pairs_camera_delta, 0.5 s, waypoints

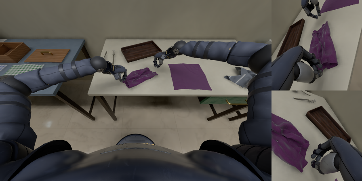R 165 -189 694, 0 54 84, -58 -69 44, 3, tips 15 38 124, 24 56 126, 7 56 125, -10 40 66, -21 39 59. L -91 -74 620, 0 54 84, -66 63 -40, 2, tips 15 -38 125, 23 -55 126, 6 -55 125, -10 -40 66, -22 -39 59. Base. Head 0 57. Camera 1404, 0 -54 -84

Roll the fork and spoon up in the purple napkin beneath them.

R: position x=+0 y=+8 z=+4 rotation rx=+0.1 ry=+11.4 rz=+17.7 grip=+1 thumb thumb_x=+0 thumb_y=+0 thumb_z=+0 index index_x=+0 index_y=+0 index_z=+0 middle middle_x=+0 middle_y=+0 middle_z=+0 ring ring_x=+0 ring_y=+0 ring_z=+0 little little_x=+0 little_y=+0 little_z=+0 | L: position x=+11 y=+3 z=+7 rotation rx=+0.0 ry=+7.5 rz=+11.9 grip=-1 thumb thumb_x=+0 thumb_y=+0 thumb_z=+0 index index_x=+0 index_y=+0 index_z=+0 middle middle_x=+0 middle_y=+0 middle_z=+0 ring ring_x=+0 ring_y=+0 ring_z=+0 little little_x=+0 little_y=+0 little_z=+1 | base forward=+0 left=+0 turn_left=+0.0
